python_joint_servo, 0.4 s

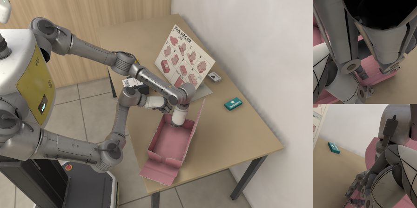R joints 46 0 -81 76 -21 -86 104, 612 164 911, 47 3 -88, 87 -13 47, 0, tips 22 47 87, 19 47 133, 6 47 81, -11 44 71. L joints 49 22 -50 68 64 -86 -63, 657 147 835, 5 42 -91, 28 86 41, 1, tips 16 -37 132, 18 -58 132, 7 -48 67, -11 -47 60. Torso joints 839. Base. Camera 520 -635 1884, 3 66 -75, 100 -4 0
right.servo_j([0.796, -0.001, -1.416, 1.326, -0.374, -1.502, 1.809])
right.gripper.move(0.000)
right.move_thumb(0.022, 0.047, 0.087)
right.move_index(0.019, 0.047, 0.133)
right.move_middle(0.006, 0.047, 0.081)
right.move_ring(-0.011, 0.044, 0.071)
left.servo_j([0.863, 0.380, -0.866, 1.179, 1.115, -1.502, -1.092])
left.gripper.move(0.001)
left.move_thumb(0.016, -0.037, 0.132)
left.move_index(0.018, -0.058, 0.132)
left.move_middle(0.007, -0.048, 0.067)
left.move_ring(-0.011, -0.047, 0.060)
torso.move(0.839)
base.move(0.000, 0.000, 0.000)

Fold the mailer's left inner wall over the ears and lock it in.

right.servo_j([0.789, 0.307, -1.383, 1.782, -0.177, -1.432, 1.536])
right.move_thumb(0.023, 0.048, 0.087)
right.move_index(0.019, 0.048, 0.133)
right.move_ring(-0.011, 0.043, 0.071)
left.servo_j([0.839, 0.386, -0.863, 1.221, 1.094, -1.499, -1.033])
left.gripper.move(0.000)
left.move_thumb(0.021, -0.074, 0.111)
left.move_index(0.022, -0.037, 0.123)
left.move_middle(0.007, -0.048, 0.068)
left.move_ring(-0.011, -0.047, 0.061)
torso.move(0.840)
base.move(0.000, 0.000, 0.001)
